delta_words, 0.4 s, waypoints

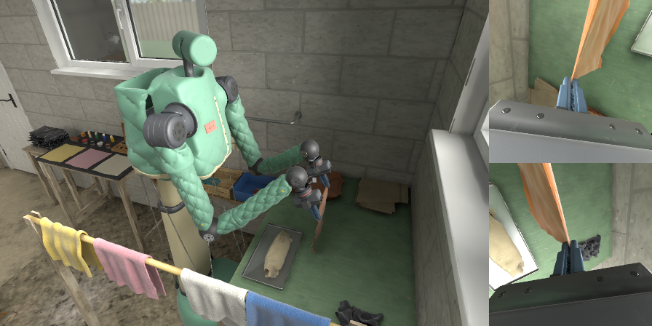R 259 885 958, 42 89 -18, 82 -46 -35, 3. L 351 885 1177, 43 89 -18, -82 46 34, 3. Base. Camera 1974, -3 53 85, 100 6 0

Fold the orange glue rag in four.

R left 14 down 21 away 5 tipleft 1 open 1 L left 14 down 21 away 7 tipleft 1 open 1 B500500500
